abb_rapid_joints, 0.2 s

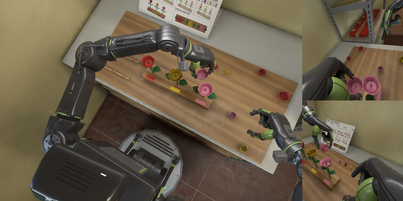R joints 87 88 -71 107 122 -62 9, 420 -316 277, -9 53 -84, 95 29 8, 31, tips 14 15 125, 15 78 125, 6 43 74, -10 41 66, -22 39 60. L joints 93 15 -75 78 95 -66 23, 509 -91 262, -25 -22 -94, -68 73 1, 23, tips 15 -19 124, 15 -70 125, 7 -44 70, -10 -41 62, -21 -39 56. Torso joints 381. Base. Camera 231 -142 1017, 12 22 -97, 49 -86 -14
T_ROB_R: MoveAbsJ [87.5,88.1,-70.7,107.1,121.8,-61.7,9.1], vmax, fine, tool0;
T_ROB_R: g_MoveTo 30.6;
T_ROB_R: Set_thumb [14.4,15.1,124.5];
T_ROB_R: Set_index [15.1,78.1,125.3];
T_ROB_R: Set_middle [6.2,43.4,74.0];
T_ROB_R: Set_ring [-9.7,40.6,65.8];
T_ROB_R: Set_little [-21.6,39.0,59.6];
T_ROB_L: MoveAbsJ [92.9,15.1,-74.6,77.9,95.3,-65.9,22.5], vmax, fine, tool0;
T_ROB_L: g_MoveTo 22.7;
T_ROB_L: Set_thumb [14.9,-19.3,124.5];
T_ROB_L: Set_index [14.6,-70.3,125.4];
T_ROB_L: Set_middle [6.5,-43.8,69.8];
T_ROB_L: Set_ring [-9.9,-40.9,61.9];
T_ROB_L: Set_little [-21.4,-39.5,56.3];
Set_torso [380.7];
Set_base [0.0,0.0,0.0];

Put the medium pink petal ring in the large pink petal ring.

T_ROB_R: MoveAbsJ [87.4,88.1,-70.7,107.2,121.7,-61.6,9.2], vmax, fine, tool0;
T_ROB_R: g_MoveTo 30.3;
T_ROB_R: Set_thumb [14.5,15.0,124.5];
T_ROB_R: Set_index [15.1,78.2,125.3];
T_ROB_R: Set_middle [6.3,43.4,74.1];
T_ROB_R: Set_ring [-9.7,40.7,65.8];
T_ROB_R: Set_little [-21.4,39.0,59.5];
T_ROB_L: MoveAbsJ [92.3,12.4,-76.0,78.8,91.6,-63.4,27.6], vmax, fine, tool0;
T_ROB_L: g_MoveTo 7.6;
T_ROB_L: Set_thumb [15.2,-24.9,123.5];
T_ROB_L: Set_index [15.0,-65.5,124.7];
T_ROB_L: Set_middle [6.4,-43.7,70.4];
T_ROB_L: Set_ring [-9.9,-41.0,61.7];
T_ROB_L: Set_little [-21.1,-39.4,56.4];
Set_base [-0.1,0.2,0.0];
